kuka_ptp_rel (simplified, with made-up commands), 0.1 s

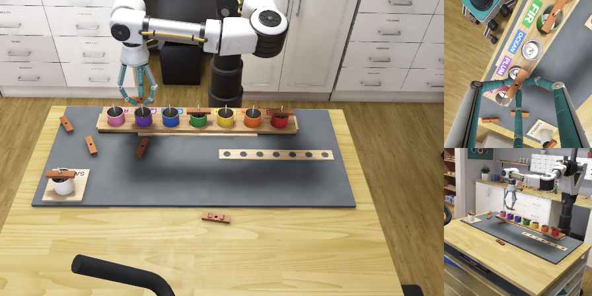R joints 70 52 108 115 -77 -94 -94, -136 -572 987, 0 0 -100, 28 -96 0, 23, tips 0 -18 200, 15 11 199, -15 11 199. Torso joints 458. Base. Camera 334 -1473 1818, -15 67 -72, 97 26 3

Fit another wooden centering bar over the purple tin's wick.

PTP_REL {A1 -0.04, A2 0.07, A3 0.36, A4 -0.21, A5 0.13, A6 0.31, A7 0.06}
GRIP(9.0)
